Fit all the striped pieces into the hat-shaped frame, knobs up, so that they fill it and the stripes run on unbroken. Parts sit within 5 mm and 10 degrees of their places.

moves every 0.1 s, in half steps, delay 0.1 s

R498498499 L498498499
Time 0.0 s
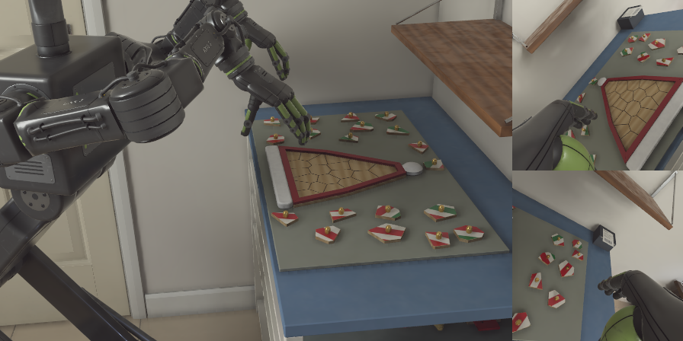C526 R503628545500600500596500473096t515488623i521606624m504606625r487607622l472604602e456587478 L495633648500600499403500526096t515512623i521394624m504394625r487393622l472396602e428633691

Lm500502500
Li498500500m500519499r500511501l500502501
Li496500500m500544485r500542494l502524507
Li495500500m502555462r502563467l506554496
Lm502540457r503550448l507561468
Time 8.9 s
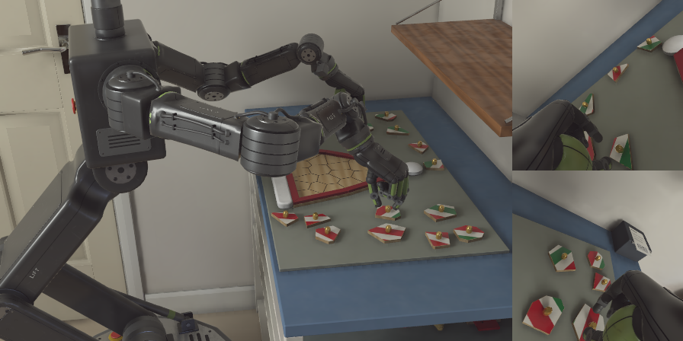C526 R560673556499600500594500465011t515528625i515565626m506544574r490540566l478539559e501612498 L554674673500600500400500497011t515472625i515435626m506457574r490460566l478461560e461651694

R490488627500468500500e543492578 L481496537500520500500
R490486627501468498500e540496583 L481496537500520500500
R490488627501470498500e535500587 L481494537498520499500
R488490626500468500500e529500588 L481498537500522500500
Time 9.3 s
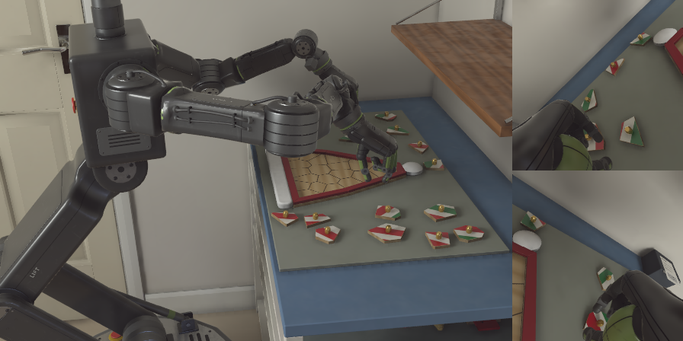C526 R559671579499600499599501484011t515528625i515565626m506544574r490540566l478539559e510611513 L551674680500600500400500510011t515472625i515435626m506457574r490460566l478461560e456650699

R490486627501468498500e524500589 L483492537501522498500
R489492624501470498500e519504593 L482496536500520500500
R489494624500470500500e513502594 L480498535500520500500
R491488625500468500500e506500597 L482494536500520500500
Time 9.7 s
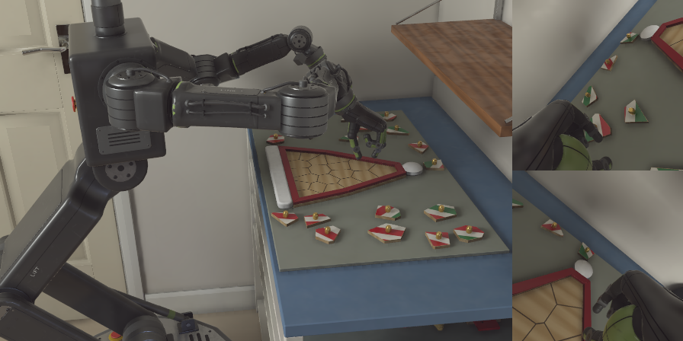C526 R557669610500600499600500510011t515528625i515565626m506544574r490540566l478539559e515611533 L547674689500600500404500527011t515472625i515435626m506457574r490460566l478461560e453648704

R490488627503468499500e500504600 L482494536500520500500
R491488625503468499500e493504603 L482494536498520499500
R492494623501468498500e486506607 L480498535500522500500
R490498622501470498500e476512608 L480500535500522500500
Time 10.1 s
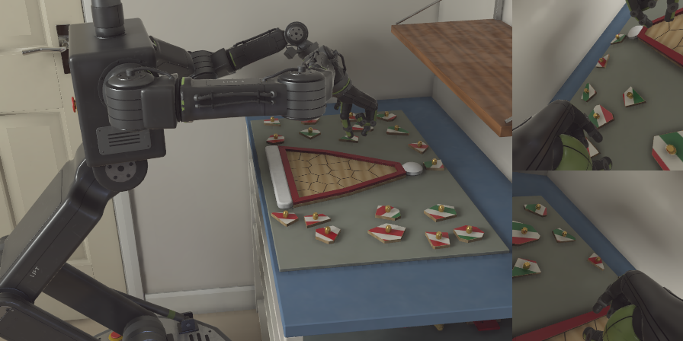C526 R555667634499600499595501530011t515528625i515565626m506544574r490540566l478539559e515611554 L544673696500600500408500540011t515472625i515435626m506457574r490460566l478461560e450645707

R491494613503472499500e470510602 L483494530500520500500
R493494600503474499500 L485494526500516500500
R494498572501482498500 L486500517502512501500
R497494546501488498500 L493490515501508498500
